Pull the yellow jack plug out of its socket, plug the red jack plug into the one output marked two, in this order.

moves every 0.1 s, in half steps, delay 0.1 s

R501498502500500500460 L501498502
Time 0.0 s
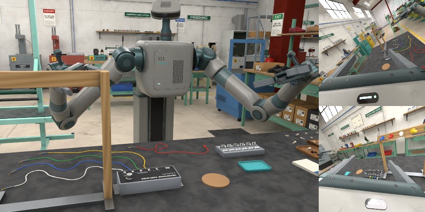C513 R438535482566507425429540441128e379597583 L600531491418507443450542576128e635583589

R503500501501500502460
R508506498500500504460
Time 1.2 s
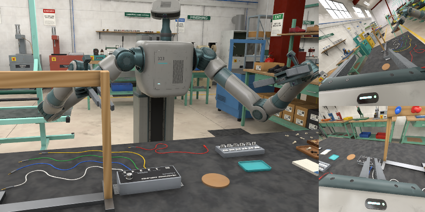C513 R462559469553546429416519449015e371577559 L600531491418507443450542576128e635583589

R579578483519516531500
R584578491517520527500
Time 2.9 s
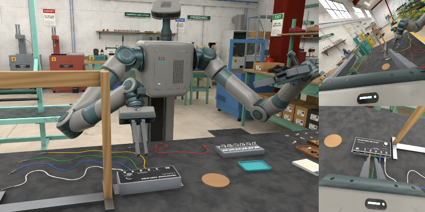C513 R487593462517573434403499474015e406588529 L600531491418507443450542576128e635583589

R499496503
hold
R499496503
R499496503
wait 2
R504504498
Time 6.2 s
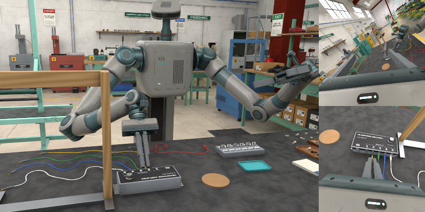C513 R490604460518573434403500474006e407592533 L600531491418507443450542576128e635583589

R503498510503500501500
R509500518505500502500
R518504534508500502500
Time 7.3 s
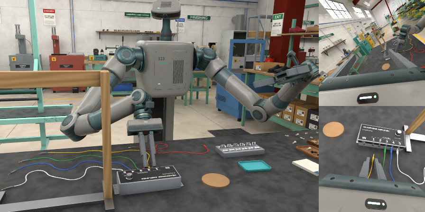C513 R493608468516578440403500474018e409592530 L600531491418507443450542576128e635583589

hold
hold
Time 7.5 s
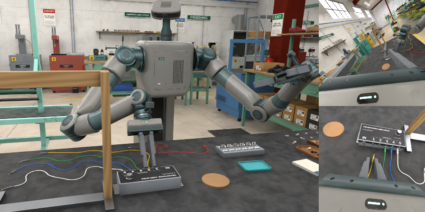C513 R493608468516578440403500474018e409592530 L600531491418507443450542576128e635583589

hold
hold
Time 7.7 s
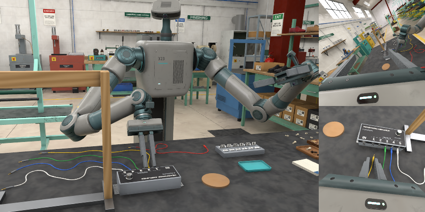C513 R493608468516578440403500474018e409592530 L600531491418507443450542576128e635583589

R505490504500498500500
R511478508500494500500
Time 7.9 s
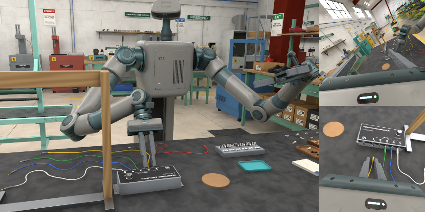C513 R493608468516578440403500474018e409591530 L600531491418507443450542576128e635583589

R524456515500488500500e508478473
R534440521500480500522e502456458
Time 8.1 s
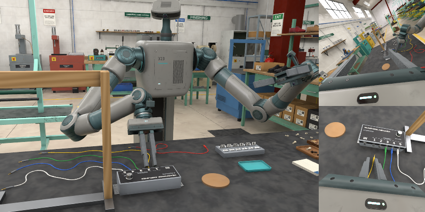C513 R495605469518578440404500471018e410591529 L600531491418507443450542576128e635583589

R544436527500470500500e496448454
R548444531500460500500
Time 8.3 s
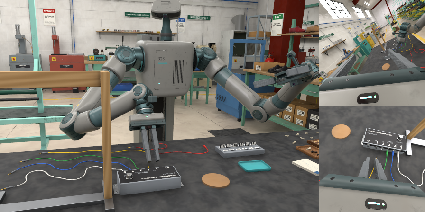C513 R497601470521578441406500467035e410589527 L600531491418507443450542576128e635583589

R548462531499452498500
R546478530499450498500
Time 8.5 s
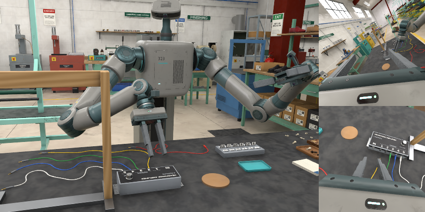C513 R502596473529578445411500454040e409583523 L600531491418507443450542576128e635583590

R543490529499448498500
R540494528499448498500
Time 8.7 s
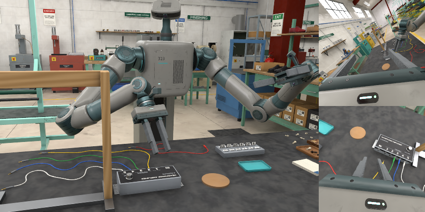C513 R506595475537578449419500442040e407581523 L600531491418507443450542576128e635583589

R540496528499448498500
R540496528499448498500
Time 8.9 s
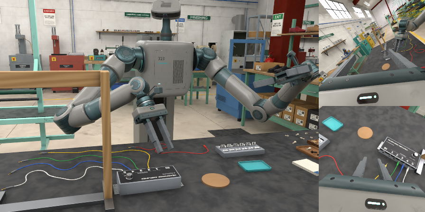C513 R508595477542578453426500433040e406581523 L600531491418507443450542576128e635583589

R538496529499448498500
R538496529499448498500
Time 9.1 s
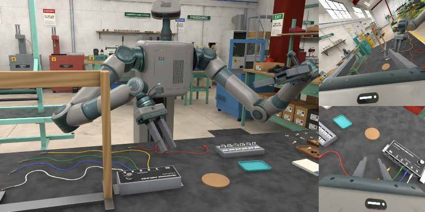C513 R512595479550578461439500421040e404578522 L600531491418507443450542576128e635583589

R538496529501448497500
R537498530500448500500
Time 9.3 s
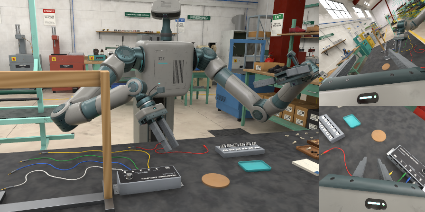C513 R515595482555577469451500413040e403577522 L600531491418507443450542576128e635583589

R537498530500448500500
R537496530499448498500
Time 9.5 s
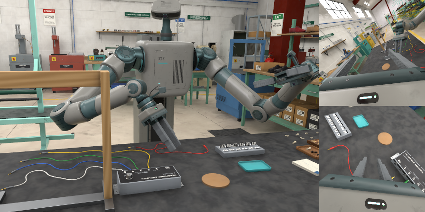C513 R518595484559578477464500407040e403576521 L600531491418507443450542576128e635583589

R535496531501448497500
R535496531501448497500
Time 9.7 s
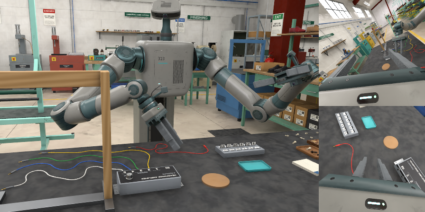C513 R521595486562577486478500403040e405575519 L600531491418507443450542576128e635583589

R533496532501448497500
R533496532500448500500
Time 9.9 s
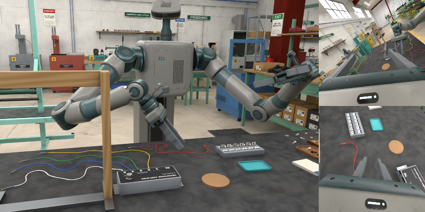C513 R524595488564577495492500400040e407574518 L600531491418507443450542576128e635583589

R533496532500448500500
R533498532500448500500
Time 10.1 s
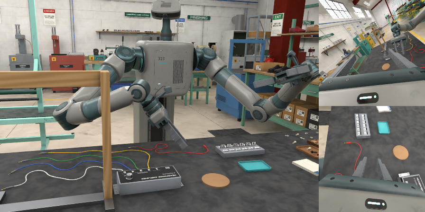C513 R527595491564577504507500400040e410574516 L600531491418507443450542576128e635583590

R533496532499448498500
R530498531501448497500
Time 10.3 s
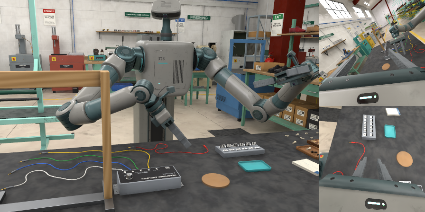C513 R529595493562577513521500402040e414574514 L600531491418507443450542576128e635583590

R530496531501448497500
R528498531500450500500
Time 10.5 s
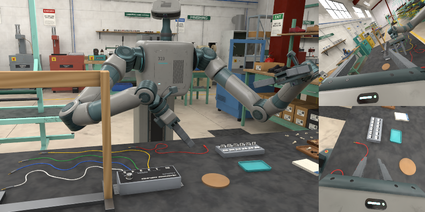C513 R532595496560576523535500406040e418574511 L600531491418507443450542576128e635583590

R529496532500450500500
R528498531500448500500
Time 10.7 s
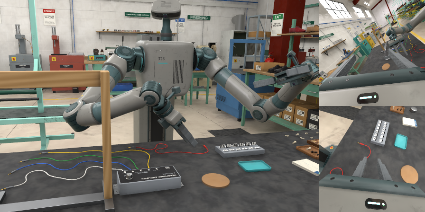C513 R534595498557576531548500412040e423573509 L600531491418507443450542576128e635583590

R528496531500448500500
R527498529500448500500
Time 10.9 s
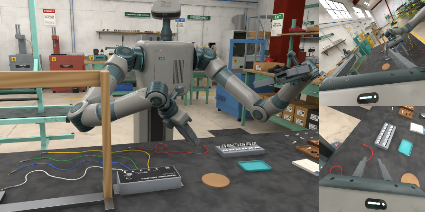C513 R536595500553576537557500418040e426573508 L600531491418507443450542576128e635583590

R527496529500448500500
R525496530500448500500
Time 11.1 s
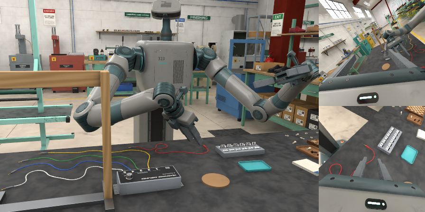C513 R539595502546576546571500429040e435571505 L600531491418507443450542576128e635583590

R525496530500448500500
R524496528500450500500
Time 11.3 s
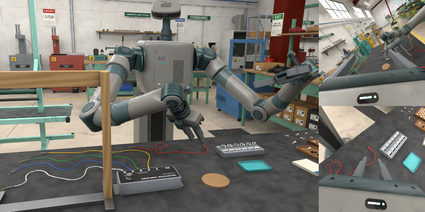C513 R541594505539576552580500441040e441570503 L600531491418507443450542576128e635583590

R524498528500450500500e579468478
R523498526500450500500e573448472
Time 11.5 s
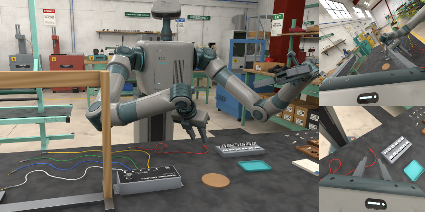C513 R542594506533576556586500449040e445570503 L600531491418507443450542576128e635583590

R523498526500448500500e572430468
R522498524500448500500e575426471
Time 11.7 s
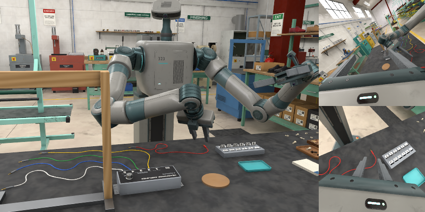C513 R545594509522576561594500466040e453563499 L600531491418507443450542576128e635583590

R521504523502448499500e578426476
R521508523502450499500e581430482
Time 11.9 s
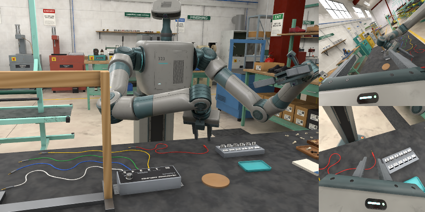C513 R547595511513576564598500480040e459558497 L600531491418507443450542576128e635583590

R523516522500450500500e585432489
R523520522500452500500e590440495
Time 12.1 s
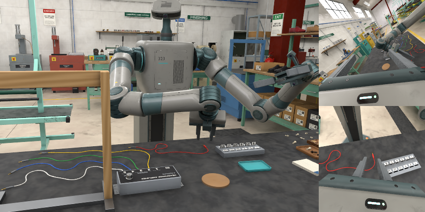C513 R549596512504575566600500494040e466552496 L600531491418507443450542576128e635583590

R522520520500456500500e588456503
R517518516500462500500e576464507
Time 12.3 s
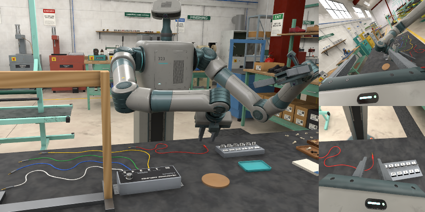C513 R551598514495575566600500507040e473548496 L600531491418507443450542576128e635583590

R511512512499472498500e557474506
R506508508499480498500e541478505
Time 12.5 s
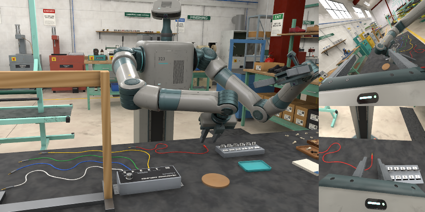C513 R552599515489575566599500516040e478545496 L600531491418507443450542576128e635583590

hold
hold
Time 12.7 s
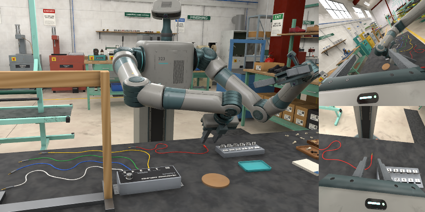C513 R553600515487575565598500520040e480544496 L600531491418507443450542576128e635583590

hold
hold
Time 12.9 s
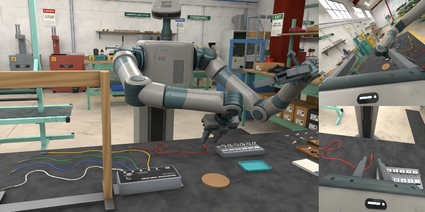C513 R553600515486575565598500521040e480544496 L600531491418507443450542576128e635583590

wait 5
R495504507500500500486
R492508515
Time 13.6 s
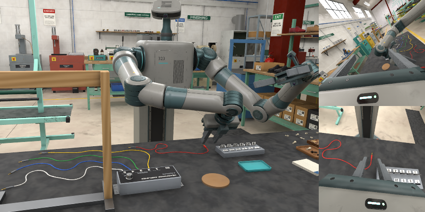C513 R553600516486575565598500521035e480544496 L600531491418507443450542576128e635583590

R490518528
R489526538500498500500
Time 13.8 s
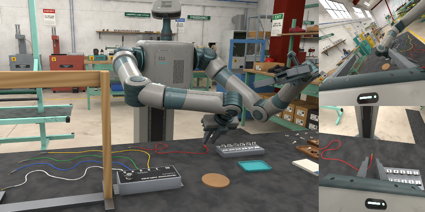C513 R552601517486575565598500521026e479545496 L600531491418507443450542576128e635583590

R489532538
R490532532
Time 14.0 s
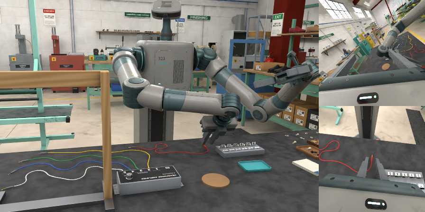C513 R551604520486575565598500522026e478547497 L600531491418507443450542576128e635583590

R493526522
R494520514
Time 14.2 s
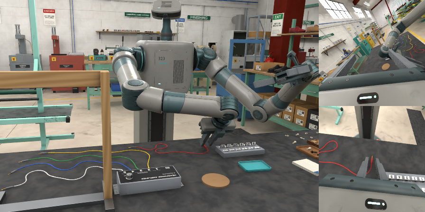C513 R551606522485575565598500522026e477548497 L600531491418507443450542576128e635583590

hold
R497506504
